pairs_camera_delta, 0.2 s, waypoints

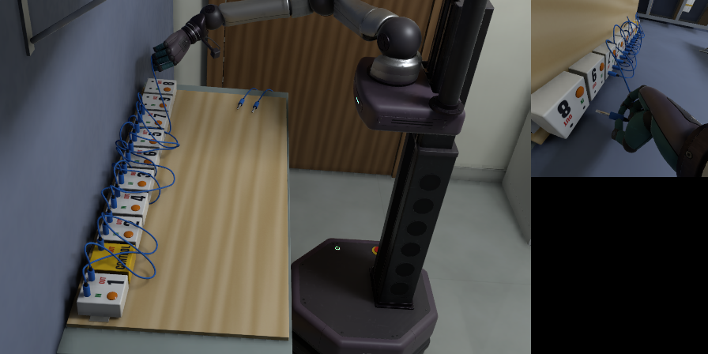R -342 -334 1974, -91 35 24, 3 61 -79, 2, tips 17 34 106, 18 57 108, 7 45 63, -10 43 56, -22 42 51. Base. Camera 1111, 7 -79 -61

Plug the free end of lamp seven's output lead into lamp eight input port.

position x=-17 y=+16 z=+12 rotation rx=-0.1 ry=+0.1 rz=+3.8 grip=-2 thumb thumb_x=+1 thumb_y=+6 thumb_z=-3 index index_x=+1 index_y=-7 index_z=-4 middle middle_x=+0 middle_y=+0 middle_z=+0 ring ring_x=+0 ring_y=+0 ring_z=+0 little little_x=+1 little_y=-1 little_z=+1 | base forward=+0 left=+0 turn_left=+0.0
